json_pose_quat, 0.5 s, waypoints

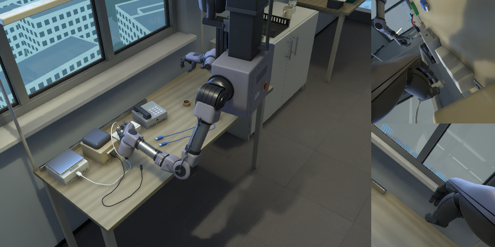R 499 -311 198, 50 -1 -87, 87 0 50, 28, tips 15 25 124, 22 68 126, 5 68 125, -11 40 66, -27 38 60. L 579 239 90, 96 -21 -16, 21 98 0, 11, tips 15 -32 125, 21 -57 126, 5 -58 125, -12 -43 56, -28 -40 51. Base. Camera -564 1360 1339, 43 -66 -62, -86 -52 -4
{"right": {"position": [0.499, -0.311, 0.198], "rotation": [0.184, 0.684, 0.683, 0.179], "gripper": 0.028, "thumb": [0.015, 0.025, 0.124], "index": [0.022, 0.068, 0.126], "middle": [0.005, 0.068, 0.125], "ring": [-0.011, 0.040, 0.066], "little": [-0.027, 0.038, 0.060]}, "left": {"position": [0.579, 0.239, 0.090], "rotation": [0.643, 0.080, 0.758, -0.070], "gripper": 0.011, "thumb": [0.015, -0.032, 0.125], "index": [0.021, -0.057, 0.126], "middle": [0.005, -0.058, 0.125], "ring": [-0.012, -0.043, 0.056], "little": [-0.028, -0.040, 0.051]}, "base": [0.000, 0.000, 0.000]}

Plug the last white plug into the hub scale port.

{"right": {"position": [0.499, -0.310, 0.198], "rotation": [0.183, 0.685, 0.682, 0.181], "index": [0.022, 0.069, 0.126], "little": [-0.027, 0.037, 0.060]}, "left": {"position": [0.592, 0.237, 0.075], "rotation": [0.644, 0.082, 0.757, -0.069], "gripper": 0.000, "thumb": [0.019, -0.065, 0.110], "index": [0.019, -0.039, 0.118], "middle": [0.005, -0.043, 0.117], "little": [-0.027, -0.039, 0.051]}}
